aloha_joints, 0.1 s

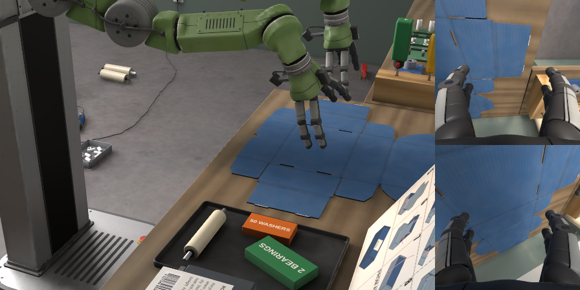R joints -11 23 36 39 38 -82 -44, 709 -12 842, 40 32 -86, 13 91 40, 126, tips 18 -74 147, 18 74 147, -18 74 147, -18 -74 147. L joints 2 29 38 31 28 -103 -61, 693 243 846, 21 8 -97, -1 100 8, 126, tips 18 74 147, 18 -74 147, -18 -74 147, -18 74 147. Torso joints 684. Base. Camera 933 -1233 1409, -33 82 -46, 93 38 1
[0.043, 0.510, 0.655, 0.535, 0.484, -1.791, -1.058, 1.00, 0.018, 0.074, 0.147, 0.018, -0.074, 0.147, -0.018, -0.074, 0.147, -0.018, 0.074, 0.147, -0.200, 0.398, 0.625, 0.672, 0.657, -1.433, -0.769, 1.00, 0.018, -0.074, 0.147, 0.018, 0.074, 0.147, -0.018, 0.074, 0.147, -0.018, -0.074, 0.147, 0.684, 0.000, 0.000, 0.000]

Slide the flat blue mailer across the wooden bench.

[0.043, 0.510, 0.655, 0.536, 0.484, -1.791, -1.057, 1.00, 0.018, 0.074, 0.147, 0.018, -0.074, 0.147, -0.018, -0.074, 0.147, -0.018, 0.074, 0.147, -0.197, 0.459, 0.632, 0.608, 0.618, -1.595, -0.797, 1.00, 0.018, -0.074, 0.147, 0.018, 0.074, 0.147, -0.018, 0.074, 0.147, -0.018, -0.074, 0.147, 0.684, 0.000, 0.000, 0.000]
